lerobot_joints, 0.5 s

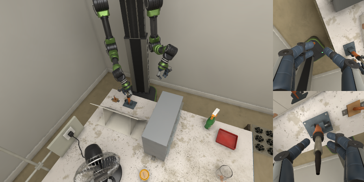R joints -26 13 77 24 -58 140, 538 41 931, 0 0 -100, -52 -85 0, 39, tips 0 -29 146, 12 28 147, -12 28 147. L joints 30 -2 121 39 -103 121, 429 341 1082, 0 0 -100, 72 -69 0, 23, tips 0 20 145, 12 -19 146, -12 -19 146. Torso joints 804. Base. Camera 1327 387 1915, -64 -21 -74, -20 97 -10
{"right_j1.pos": -25.6, "right_j2.pos": 13.1, "right_j3.pos": 77.4, "right_j4.pos": 24.4, "right_j5.pos": -57.8, "right_j6.pos": 139.8, "right_grip.pos": 31, "right_thumb_x.pos": 0.0, "right_thumb_y.pos": -28.9, "right_thumb_z.pos": 145.5, "right_index_x.pos": 11.5, "right_index_y.pos": 27.6, "right_index_z.pos": 146.6, "right_middle_x.pos": -11.5, "right_middle_y.pos": 27.6, "right_middle_z.pos": 146.6, "left_j1.pos": 29.6, "left_j2.pos": -2.0, "left_j3.pos": 121.4, "left_j4.pos": 39.2, "left_j5.pos": -102.7, "left_j6.pos": 121.2, "left_grip.pos": 18, "left_thumb_x.pos": 0.0, "left_thumb_y.pos": 20.4, "left_thumb_z.pos": 145.3, "left_index_x.pos": 11.5, "left_index_y.pos": -19.4, "left_index_z.pos": 146.5, "left_middle_x.pos": -11.5, "left_middle_y.pos": -19.4, "left_middle_z.pos": 146.5, "t1.pos": 804.5, "forward.pos": 0.0, "left.pos": 0.0, "turn_left.pos": 0.0}

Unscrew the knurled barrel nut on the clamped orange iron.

{"right_j1.pos": -25.5, "right_j2.pos": 13.7, "right_j3.pos": 74.1, "right_j4.pos": 25.5, "right_j5.pos": -55.5, "right_j6.pos": 137.8, "right_grip.pos": 20, "right_thumb_x.pos": 0.0, "right_thumb_y.pos": -21.1, "right_thumb_z.pos": 145.6, "right_index_x.pos": 11.5, "right_index_y.pos": 20.0, "right_index_z.pos": 146.6, "right_middle_x.pos": -11.5, "right_middle_y.pos": 20.0, "right_middle_z.pos": 146.6, "left_j1.pos": 29.6, "left_j2.pos": -2.0, "left_j3.pos": 121.5, "left_j4.pos": 39.2, "left_j5.pos": -102.7, "left_j6.pos": 121.2, "left_grip.pos": 18, "left_thumb_x.pos": 0.0, "left_thumb_y.pos": 21.1, "left_thumb_z.pos": 145.0, "left_index_x.pos": 11.5, "left_index_y.pos": -19.8, "left_index_z.pos": 146.6, "left_middle_x.pos": -11.5, "left_middle_y.pos": -19.7, "left_middle_z.pos": 146.6, "t1.pos": 804.5, "forward.pos": 0.1, "left.pos": 0.1, "turn_left.pos": 0.0}
